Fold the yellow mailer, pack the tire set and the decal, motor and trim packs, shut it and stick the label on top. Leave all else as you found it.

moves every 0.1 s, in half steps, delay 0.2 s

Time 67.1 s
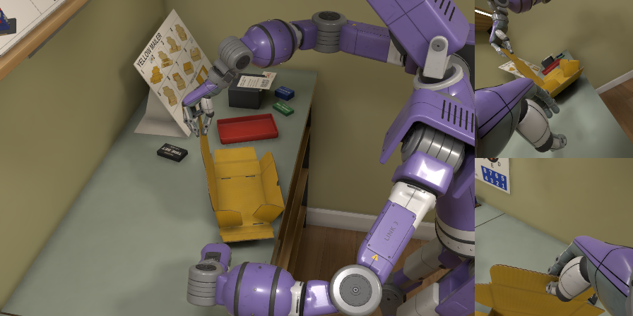C538 R467715556503596473401507514000t514537624i524550625m507553626r490543555e554673606 L479760472503595531492532405038t515480624i524427626m506427625r490460566e544716422

R499496497500466496500t500495500i500507500m500507499r500499502 L499500497499500502500
R499496497500468496500t501493500i500510500m499509499r500499505
R499498497499480497500t501496500m499507499r500497506
Rt501500500m499503500r500498506
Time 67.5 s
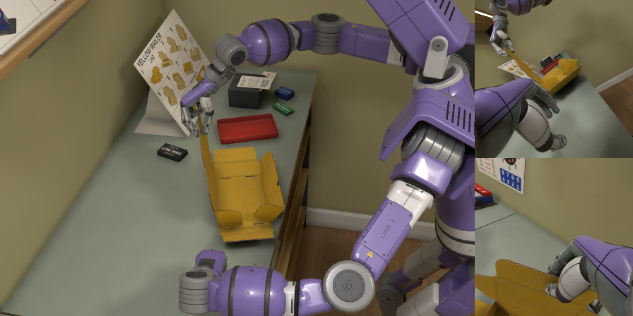C538 R467714556508596474400508501004t514535624i524553625m507555626r490543556e553674604 L478760468504595531490531405038t515480624i524427626m506427625r490460566e541715423

Rr500499505
Rr500500504
Rt500502501i500497500m500497500
Rt500504501i500495500m500495500
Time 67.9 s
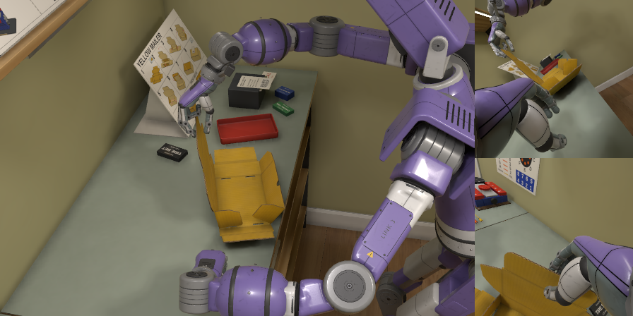C538 R467714555513596475401510489017t515531624i524562625m506563625r490540564e552674603 L478760468503595531490531405038t515480624i524427626m506427625r490460566e542715423

Rt500504500i500495500m500495500
Rt500506500i500495500m500495500
Rt500505500i500495500m500495500
Rt500505500i500494500m500495500
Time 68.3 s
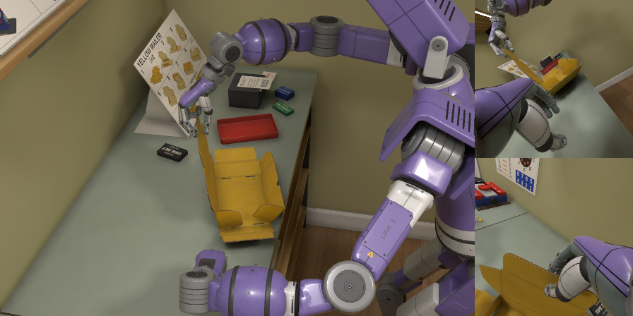C538 R467714555513596475401510489009t515534625i524558625m506559625r490540566e552674603 L478760468503595531490531405038t515480624i524427626m506427625r490460566e542715423

Rt500505500i499495500m500495500
Rt500506498i499497499m500498499
Rt501515494i498494497m499495496r500501498
Rt502523490i497490495m499491494r500500497
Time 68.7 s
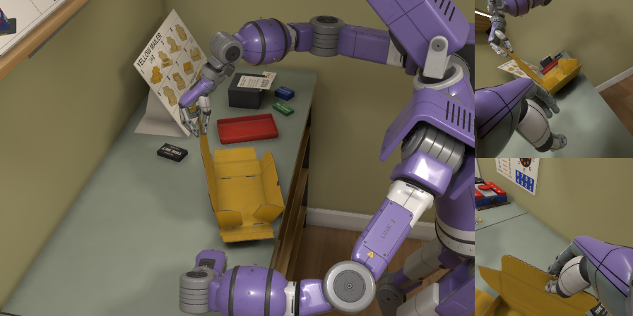C538 R467714555512596475401510489000t515538625i524553626m506553626r490540566e552674603 L478760468503595531490531405038t515480624i524427626m506427625r490460566e542715423

Rt503524489i497488494m499490494r500500497
Ri497487495m499489495r500500497
R500498500r500500497
R500492500501498498500m500489494r500500497
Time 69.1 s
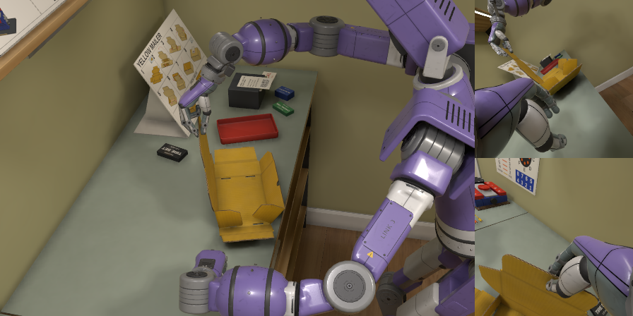C538 R467714555513596475401510489000t515541624i524553625m506553625r490540563e552674603 L478760468503595531490531405038t515480624i524427626m506427625r490460566e542715423

R498486499500500496500r500501497
R498482496501506494500
R499486495501514494500t502523490r500501497
R499490490501522498500
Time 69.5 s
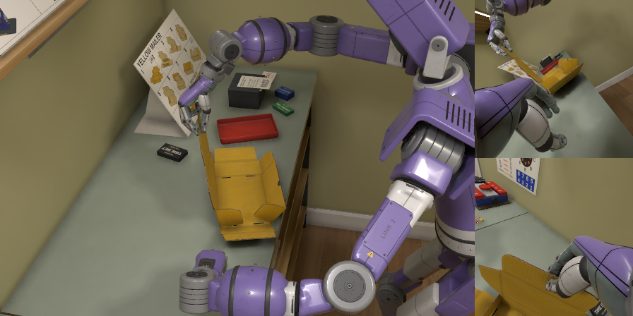C538 R467713555514596475401511489000t516540624i524553626m507552625r490541559e552673602 L478760468503595531490531405038t515480624i524427626m506427625r490460566e542715423

R499496486500528500500
R502500485500532500500i497489495r500501499e500484500
R503502483500530500500e499482497
R507506488501524505500
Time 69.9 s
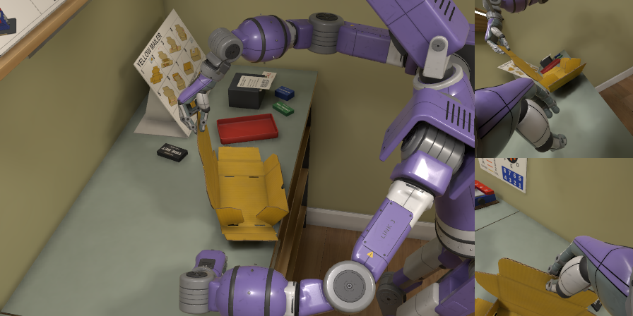C538 R466710553512596473401514504000t515540624i524552626m508553625r490542556e551671600 L478760468503595531490531405038t515480624i524427626m506427625r490460566e542715423

R513512489502516508500
R515518495502508508500
R511518497500502507500
R507516500
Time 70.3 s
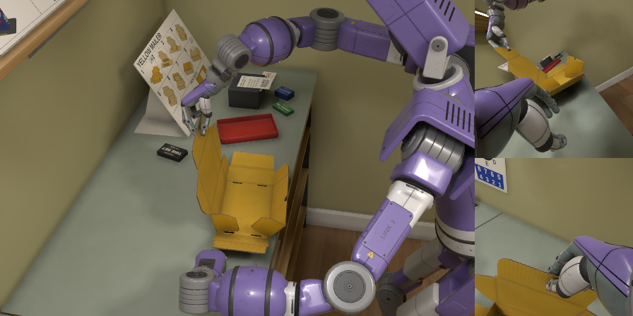C538 R468712551504596473403510521000t515540624i524552625m508553625r490543556e552669602 L478760468503595531490531405038t515480624i524427626m506427625r490460566e541715423

R503514499
hold
R500508500
hold
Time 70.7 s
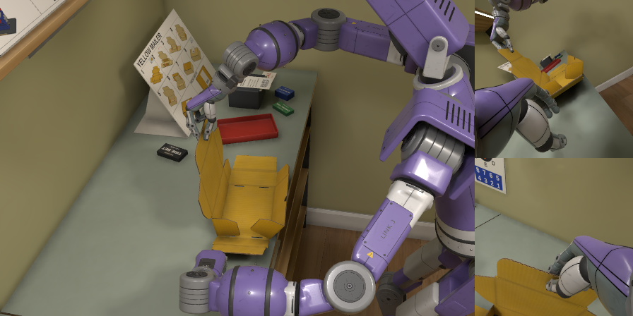C538 R469715550501596473403507522000t515540624i524552625m508553625r490543556e553670604 L478760468503595531490531405038t515480624i524427626m506427625r490460566e541715423

hold
L497500501
R500508500500502500500t504523490m497488494r500501500 L495500501500502500500 B500497502
L490500501 B499494505
R498508503501504498500 L487500502500504500500 B499492508
R498508503501504498500 L485498503500504500500 B498490510
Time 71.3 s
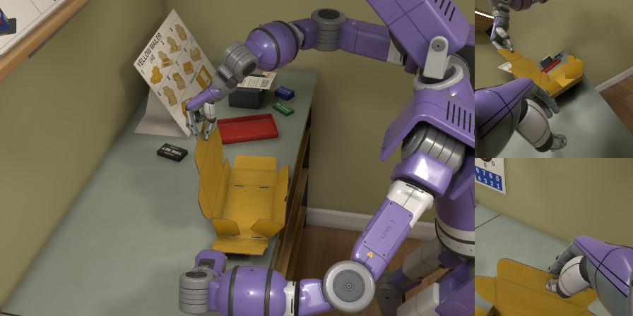C538 R469715550500596473403507523000t515540624i524552625m508553625r490543556e553670604 L477760468503595531490531405038t515480624i524427626m506427625r490460566e541715424

R494508503501506498500 L480500502500504500500 B498487512
R494508503501506498500 L477500503500506500500 B498486513
R495508504500506500500 L477500503500506500500 B498485514
R495508504500506500500 L476500502498506499500 B498485514
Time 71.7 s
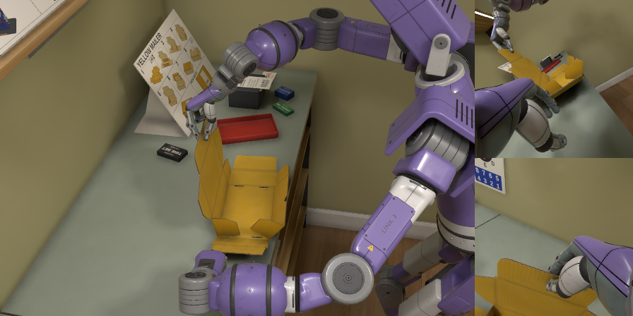C538 R469715550500596473403507523000t515541624i524552625m506553625r490544556e552670605 L477760468503595531490531406038t515480624i524427626m506427625r490460566e541715429

R495508504501506498500 L477500500 B498485514
R494508506501504498500 L478498501499504502500 B498486513
R494510506501504498500 L480500502500506500500 B498488512
R495510504501504498500 L483500502 B498490510
